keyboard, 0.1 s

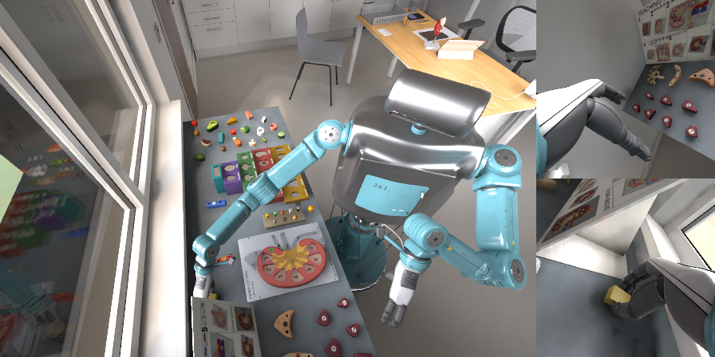R -251 1000 238, 0 100 0, -30 -1 -95, 26, tips 15 26 125, 24 66 126, 7 69 125. L 293 757 176, 0 100 0, 30 0 95, 96, tips 15 12 123, 21 -106 124, 4 -106 125. Base. Camera 1032, -3 79 61, 100 4 0

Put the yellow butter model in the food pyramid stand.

R> r20 x14
